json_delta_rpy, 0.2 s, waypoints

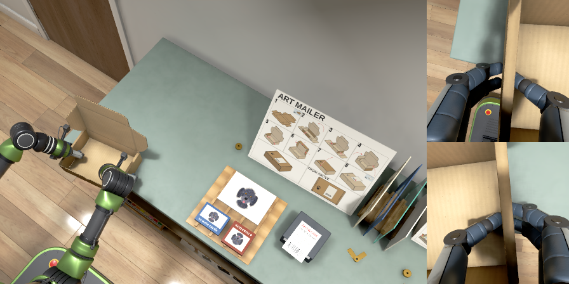R 569 -89 825, 37 5 -93, 15 -99 0, 4, tips 0 0 142, 12 20 146, -12 21 146. L 536 138 822, 36 11 -93, 15 -99 -5, 4, tips 0 21 142, 12 0 144, -12 1 144. Base. Camera 306 -663 2207, 36 26 -90, 58 -82 0

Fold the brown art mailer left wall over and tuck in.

{"right": {"position": {"x": 0.8, "y": 1.7, "z": 0.3}, "rotation": {"roll": 0.2, "pitch": 0.0, "yaw": 0.1}, "grip": 0.00, "thumb": {"thumb_x": 0.0, "thumb_y": 16.8, "thumb_z": -10.8}, "index": {"index_x": 0.0, "index_y": -17.7, "index_z": -6.9}, "middle": {"middle_x": 0.0, "middle_y": -19.7, "middle_z": -7.0}}, "left": {"position": {"x": 1.2, "y": -0.9, "z": -0.4}, "rotation": {"roll": -0.1, "pitch": 0.0, "yaw": -0.1}, "grip": 0.00, "thumb": {"thumb_x": 0.0, "thumb_y": -16.1, "thumb_z": -5.2}, "index": {"index_x": 0.0, "index_y": 18.7, "index_z": -9.1}, "middle": {"middle_x": 0.0, "middle_y": 16.7, "middle_z": -8.2}}, "base": {"forward": 0.0, "left": 0.1, "turn_left": 0.0}}
